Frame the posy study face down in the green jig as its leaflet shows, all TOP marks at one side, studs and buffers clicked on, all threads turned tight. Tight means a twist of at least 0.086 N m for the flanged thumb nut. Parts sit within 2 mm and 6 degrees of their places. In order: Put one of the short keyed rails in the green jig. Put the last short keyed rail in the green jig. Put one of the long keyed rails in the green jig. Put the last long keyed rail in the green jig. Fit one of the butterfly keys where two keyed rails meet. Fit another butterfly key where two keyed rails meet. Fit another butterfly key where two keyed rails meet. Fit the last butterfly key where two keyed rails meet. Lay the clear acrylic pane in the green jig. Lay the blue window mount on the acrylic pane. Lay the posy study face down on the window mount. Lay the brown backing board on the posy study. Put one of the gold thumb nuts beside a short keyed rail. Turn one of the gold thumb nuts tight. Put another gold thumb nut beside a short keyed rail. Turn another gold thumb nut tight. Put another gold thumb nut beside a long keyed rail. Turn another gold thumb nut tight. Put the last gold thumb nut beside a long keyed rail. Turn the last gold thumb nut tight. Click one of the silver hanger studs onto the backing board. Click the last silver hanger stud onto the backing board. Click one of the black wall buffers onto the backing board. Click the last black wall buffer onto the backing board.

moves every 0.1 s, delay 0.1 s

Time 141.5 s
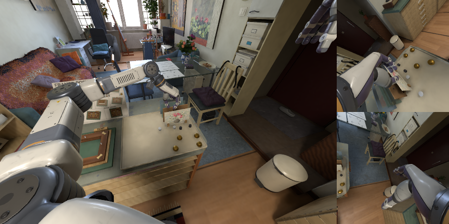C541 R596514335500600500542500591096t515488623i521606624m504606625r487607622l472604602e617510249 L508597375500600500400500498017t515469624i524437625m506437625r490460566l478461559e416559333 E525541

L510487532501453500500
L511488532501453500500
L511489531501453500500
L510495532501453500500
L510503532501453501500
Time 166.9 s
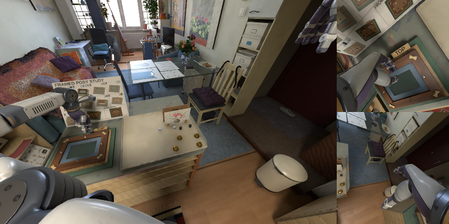C541 R596514335500600500542500591096t515488623i521606624m504606625r487607622l472604602e617511250 L385626353516577438529436428013t515467625i523439625m507439625r490460566l478461559e374558285 E525541

L500498501
hold
hold
hold
L508499505501505500500t500503500i500497501m500497501
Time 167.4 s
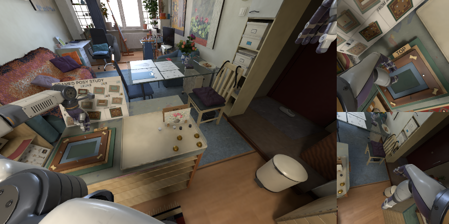C541 R596515335500600500542500591096t515488623i521606624m504606625r487607622l472604602e617511249 L385624354516577438529436428013t515467625i523439625m507439625r490460566l478461559e374559285 E525541

L518497512502512500500
L533494522503523500500i500498500m500498500
L546492530505532499500
L556491535506539499500
L560490535506541498500
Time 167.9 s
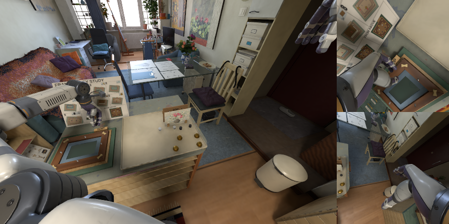C541 R596515335500600500542500591096t515488623i521606624m504606625r487607622l472604602e617511249 L397622362499580439506440421019t515470625i523436625m507436625r490460566l478461559e377557293 E525541

L562489532506543497500
L561489529506543496500
L561489526505544495500
L562490523504544495500e528490531
L562490520504545494500
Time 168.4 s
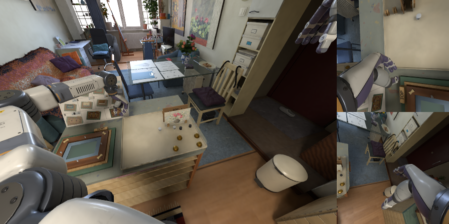C541 R596515335500600500542500591096t515488623i521606624m504606625r487607622l472604602e617511249 L430617380462586467439450439019t515470625i523436625m507436625r490460566l478461559e389553312 E525541

L561489516503545493500
L561490512501545493500
L561489510500545493500
L560489506499545493500
L560489504499546493500e543496525
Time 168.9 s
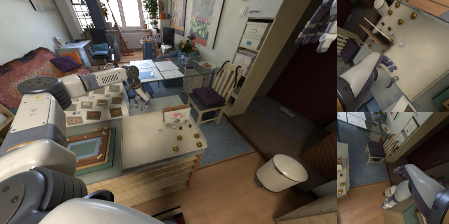C541 R596514335500600500542500591096t515488623i521606624m504606625r487607622l472604602e617510249 L461611389460592502408460502019t515470625i523436625m507436625r490460566l478461559e406550327 E525541

L560490500498545494500
L560489498496545494500
L560490494495545495500
L559491493495545496500
L555494491495541497500e563498512
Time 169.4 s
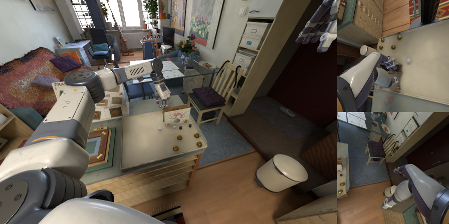C541 R596514335500600500542500591096t515488623i521606624m504606625r487607622l472604602e617510249 L493605388481596521436471571019t515470625i523436625m507436625r490460566l478461559e431550339 E525541

L547498491495535497500
L532506494497524498500
L518514496498514499500
L506515499499506500500
L501511500500502500500
